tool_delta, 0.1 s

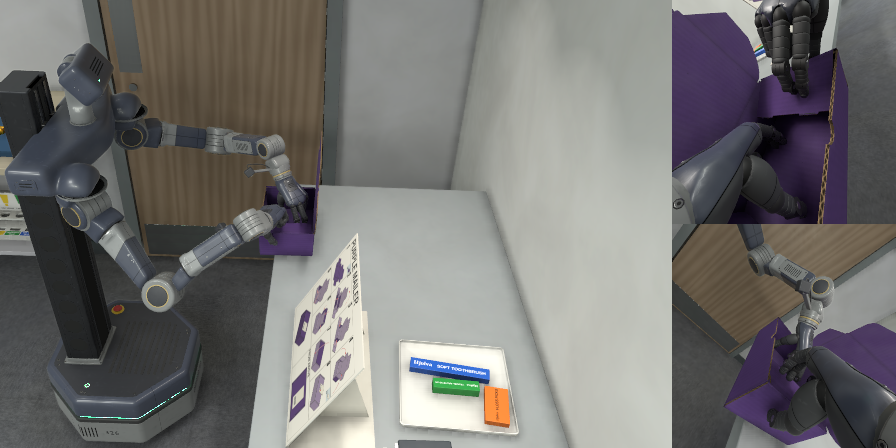R -132 1132 1470, 29 90 31, 3 -33 94, 51, tips 15 15 125, 23 83 126, 6 80 125, -10 40 65, -21 39 58. L -97 1185 1602, 1 100 0, -65 1 76, 85, tips 14 4 124, 24 -95 126, 6 -97 124, -10 -41 62, -21 -39 56. Base. Camera 2001, 2 60 80, 100 -4 0

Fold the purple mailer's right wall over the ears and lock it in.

R501500504514500494482t500507499i500497499m500497500r500500497l501500498 L500502514498501500485t501494501i500501500m500502501r500500499l500500499 B500500500
